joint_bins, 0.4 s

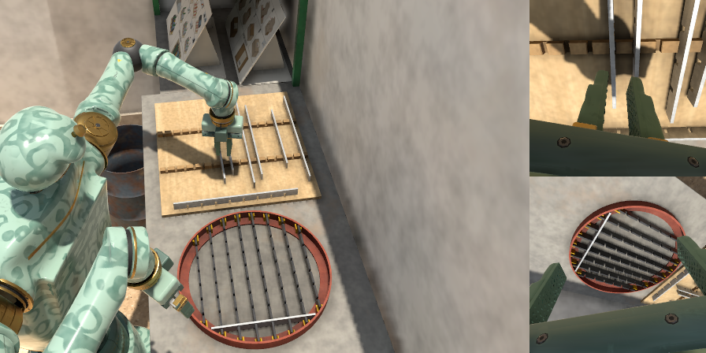R joints 131 47 -84 120 156 -106 49, 370 -129 311, 9 26 -96, -89 45 3, 110. L joints 70 99 -64 121 124 -103 -29, 338 470 91, 0 0 -100, 99 11 0, 20. Torso joints 301. Base. Camera 612 -595 1176, -9 67 -74, 98 17 3

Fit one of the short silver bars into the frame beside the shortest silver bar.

128 128 128 128 128 128 128 255 123 156 114 101 127 152 104 46 128 128 128 128
